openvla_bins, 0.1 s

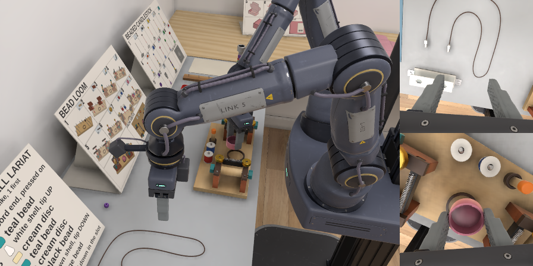R 108 23 1164, -4 79 62, -39 -58 71, 47. L -70 142 757, -5 78 62, 6 -62 78, 60. Base. Camera 813, 4 -79 -62

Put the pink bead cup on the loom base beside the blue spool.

128 134 132 128 128 128 86 128 128 128 128 128 128 139 128 128 128
